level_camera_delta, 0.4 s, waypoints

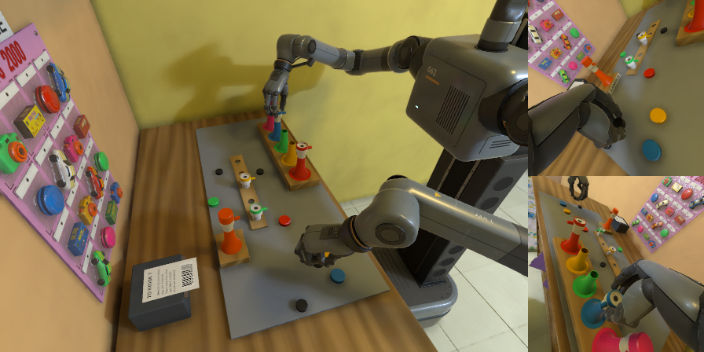R 35 480 922, 2 100 -3, -58 -1 -81, 36, tips 16 21 123, 26 74 124, 6 73 124, -13 42 57. L 103 541 344, 0 100 0, 93 0 -37, 17, tips 17 -30 123, 25 -63 125, 6 -63 125, -14 -42 56. Base. Camera 626, -2 65 76, 100 3 0

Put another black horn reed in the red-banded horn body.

R499493500500500500506t501496500i500502500m500503500r500498509 L471457584500509500485t500492498i500504499m500503499r500500500 B500500500
